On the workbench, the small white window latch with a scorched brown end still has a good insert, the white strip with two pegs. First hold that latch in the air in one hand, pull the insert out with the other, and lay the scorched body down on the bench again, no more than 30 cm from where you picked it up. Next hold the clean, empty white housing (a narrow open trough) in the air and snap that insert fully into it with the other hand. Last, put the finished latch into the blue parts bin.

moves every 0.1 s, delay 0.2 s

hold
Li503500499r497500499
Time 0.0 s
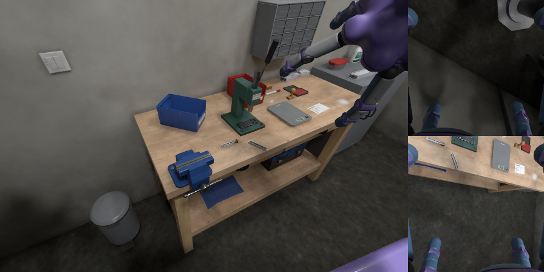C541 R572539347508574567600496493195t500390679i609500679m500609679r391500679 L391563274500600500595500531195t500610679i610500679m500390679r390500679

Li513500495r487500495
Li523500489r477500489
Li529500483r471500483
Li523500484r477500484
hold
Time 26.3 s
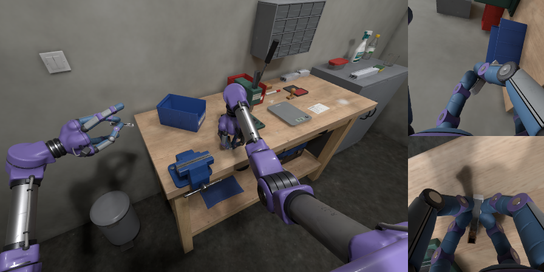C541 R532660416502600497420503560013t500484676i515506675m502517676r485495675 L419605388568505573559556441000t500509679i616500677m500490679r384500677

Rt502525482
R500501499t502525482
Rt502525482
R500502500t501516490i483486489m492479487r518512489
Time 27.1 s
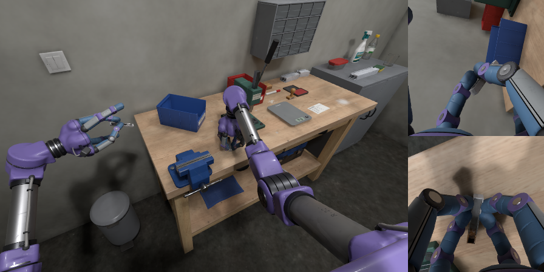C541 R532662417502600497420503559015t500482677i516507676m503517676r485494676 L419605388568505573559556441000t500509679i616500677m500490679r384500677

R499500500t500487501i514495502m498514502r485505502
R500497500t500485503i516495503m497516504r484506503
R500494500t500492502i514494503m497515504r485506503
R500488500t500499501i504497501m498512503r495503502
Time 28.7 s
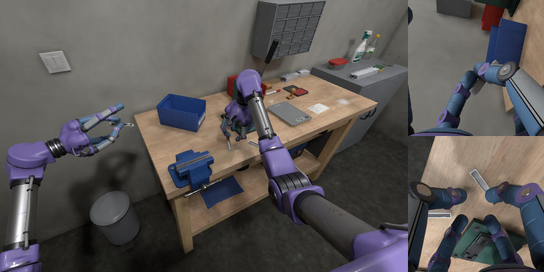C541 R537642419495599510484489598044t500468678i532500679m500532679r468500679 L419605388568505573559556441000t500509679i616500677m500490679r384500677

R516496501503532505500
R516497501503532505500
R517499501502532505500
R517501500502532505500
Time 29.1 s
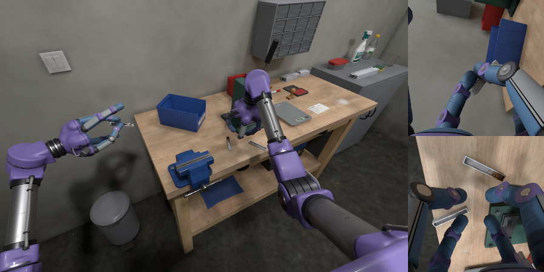C541 R544640420494598518531485594044t500468678i532500679m500532679r468500679 L419605388568505573559556441000t500509679i616500677m500490679r384500677

R517502500502532505500
R516504500502532505500
R515505500503531506500
R514507499503529505500
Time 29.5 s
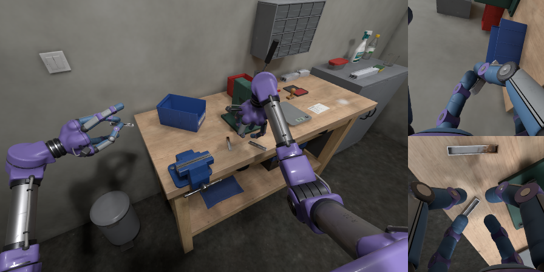C541 R551640420496597523572487568044t500468678i532500679m500532679r468500679 L419605388568505573559556441000t500509679i616500677m500490679r384500677

R512508498502526505500
R509509499501522504500
R507508499501518503500
R505506499501514502500
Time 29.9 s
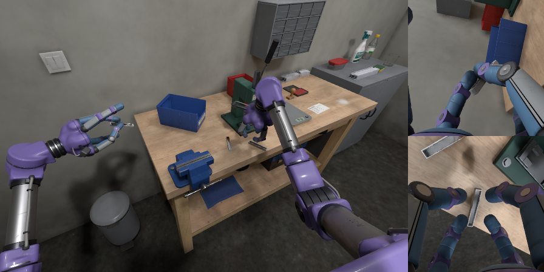C541 R557643420499596527594492533044t500468678i532500679m500532679r468500679 L419605388568505573559556441000t500509679i616500677m500490679r384500677

R503503499
R501501500500502501500
hold
hold
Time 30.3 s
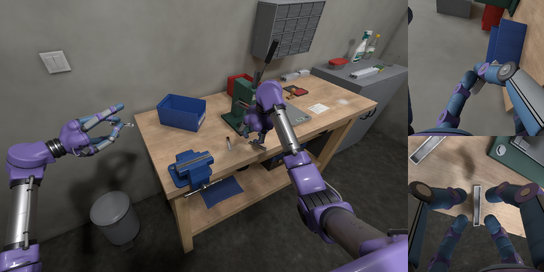C541 R559645420501596528598494517044t500468678i532500679m500532679r468500679 L419605388568505573559556441000t500509679i616500677m500490679r384500677

R501505503495500500500
R502511507491500500500
R503516509487500500500
R503517509486501500500
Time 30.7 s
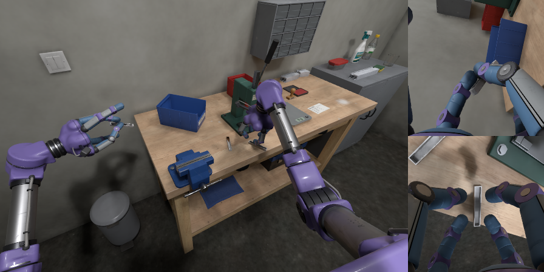C541 R559647421501597523598495517044t500468678i532500679m500532679r468500679 L419605388568505573559556441000t500509679i616500677m500490679r384500677

R502517508487501501500
R502516507490501501500
R501516504494501500500
R500516501
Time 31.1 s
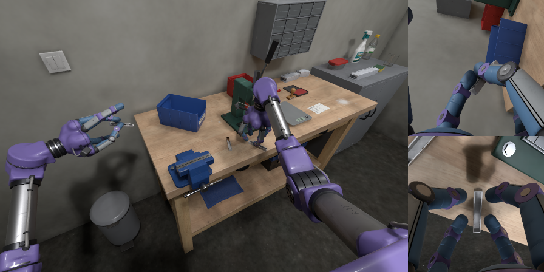C541 R560654424500600504599500517044t500468678i532500679m500532679r468500679 L420605388568505573559556441000t500509679i616500677m500490679r384500677

R500514500
R501511500500500500500
R501506500
R500502500
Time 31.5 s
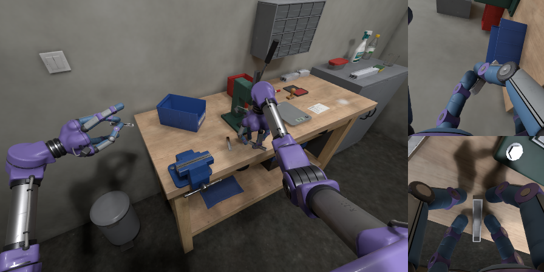C541 R560660424500600500599500516044t500468678i532500679m500532679r468500679 L419605388568505573559556441000t500509679i616500677m500490679r384500677

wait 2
Rt500504500i495500500m500496500r505500500
hold
Ri495500500m500495500
Rt500504500i495500500m500495500r505500500
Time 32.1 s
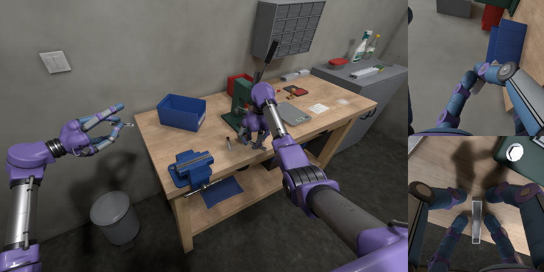C541 R560661424500600500599500516043t500469678i531500679m500531679r469500679 L419605388568505573559556441000t500509679i616500677m500490679r384500677

Ri495500500m500495500r505500500 Lm499513493
Rt500504500i495500500m500495500r505500500
Rt500504500i495500500m500495500r505500500
Rt500504500i495500500m500495500r505500500
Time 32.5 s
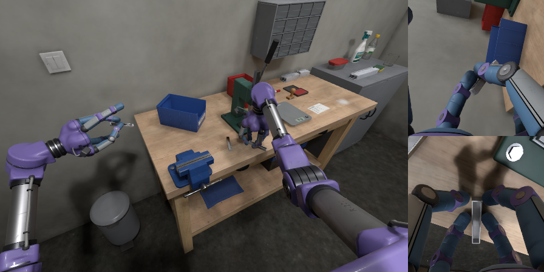C541 R560661424500600500599500516032t500474678i525500679m500525679r475500679 L419605388568505573559556441000t500509679i616500677m500490679r384500677

Rt500500499i499500499m500498499r502500499
Rt500503498i493500496m500493496r507500496
Rt500507496i488500493m500488493r512500493
R500502500t500509496i486500493m499486493r514501493
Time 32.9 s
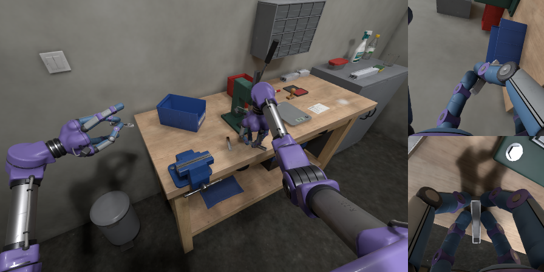C541 R560661424500600500599500516026t500477679i522500680m500523680r478500680 L419605388568505573559556441000t500509679i616500677m500490679r384500677

Rt500508496i488498494m498489494r512503494
Ri490495495m496491495r510505495
Ri491493495r509506495
Ri491492495r509507495
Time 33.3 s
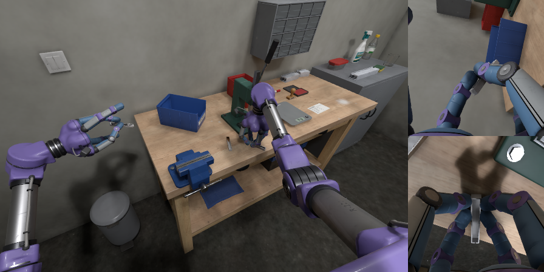C541 R560661424500600500599500516019t500479677i517504677m503518677r482496677 L419605388568505573559556441000t500509679i616500677m500490679r384500677

hold
Ri491491495m494492496r509508495
hold
R500501500
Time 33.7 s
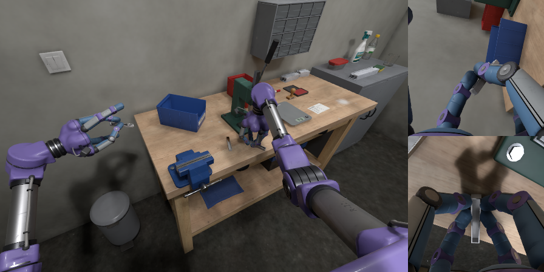C541 R560661424500600500599500516019t500479677i518503677m503518676r482497677 L419605388568505573559556441000t500509679i616500677m500490679r384500677

Ri491490495m493491495r509509495
R500495500
R500485500
R498477501502496499500t500507496i491489495m492491495r509510495
R495476500504489498500
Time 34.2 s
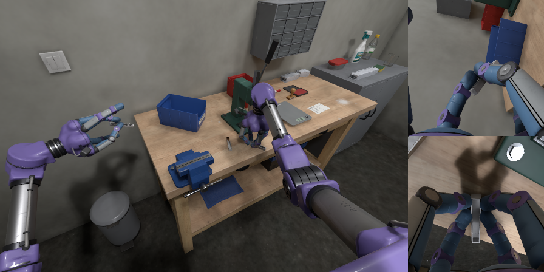C541 R560661424500600500599500516019t500479677i518503677m503518677r482497677 L419605388568505573559556441000t500509679i616500677m500490679r384500677

R490478499505481497500
R486479499507474496500
R482480500508469495500
R479481499508468495500 Lm501513492
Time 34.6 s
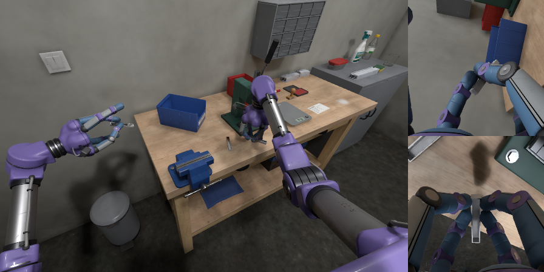C541 R558651424502600505595497531019t500479677i518503677m502518677r482497677 L419605388568505573559556441000t500509679i616500677m500490679r384500677

R476482500508468495500m491491495r510511494
R474485499508468495500
R473487499508468495500
R471489498508469496500
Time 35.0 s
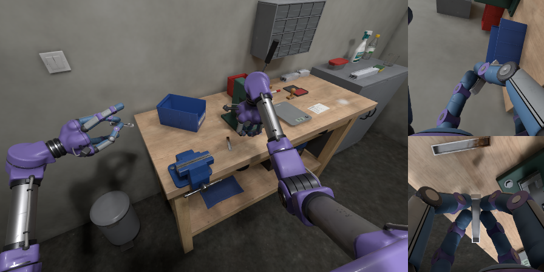C541 R550643425503598519571484569019t500479677i518503677m502518677r482497677 L419605388568505573559556441000t500509679i616500677m500490679r384500677

R469491498508469496500
R468492498508468495500
R467493498508468494500
R467493497509468494500
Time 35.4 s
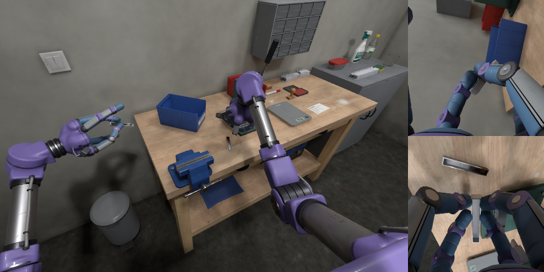C541 R537638424498595531532471590019t500479677i518503677m502518677r482497677 L419605388568505573559556441000t500509679i616500677m500490679r384500677

R467494497509468495500
R467495497509468495500
R466495497509469494500
R465494497509469494500
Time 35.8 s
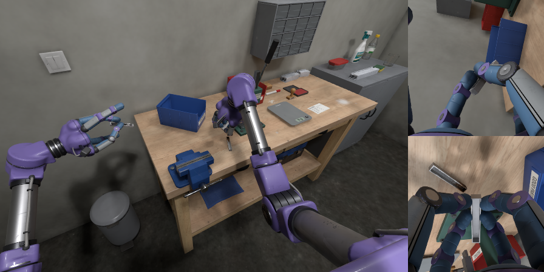C541 R523635423489591540485458590019t500479677i518503677m502518677r482497677 L420605388568505573559556441000t500509679i616500677m500490679r384500677

R466495497510468494500
R466495497510468494500
R466496496511469494500
R465496496511469494500
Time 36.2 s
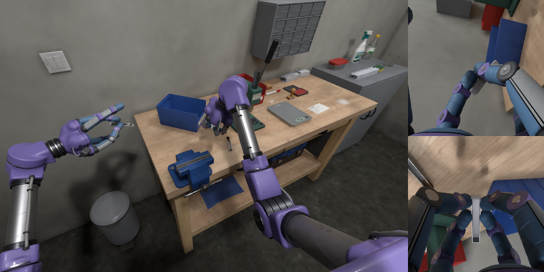C541 R508632422477586544444451567019t500479677i518503677m502518677r482497677 L419605388568505573559556441000t500509679i616500677m500490679r384500677

R466497496511469494500
R465496497511469494500
R465497497512470495500
R465497496513470495500
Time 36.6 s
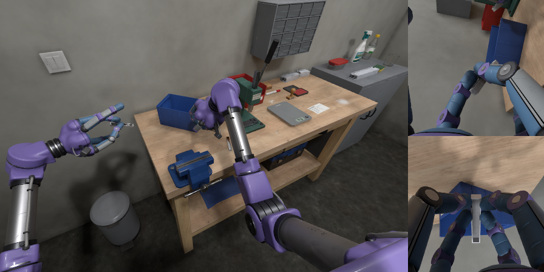C541 R493630420464582544418450526019t500479677i518503677m502518677r482497677 L419605388568505573559556441000t500509679i616500677m500490679r384500677

R465497496513470494500
R465496496513469494500
R465497495513470494500
R465498495513470495500
